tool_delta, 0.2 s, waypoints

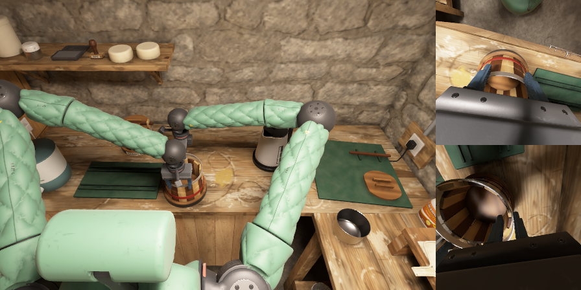R -155 801 760, 0 100 4, 0 -4 100, 21. L -157 814 593, 0 100 3, -100 0 0, 71. Base. Camera 1873, 0 70 71, 100 0 0

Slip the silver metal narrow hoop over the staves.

R501495503502500500498 L496500503500498500499 B500500500
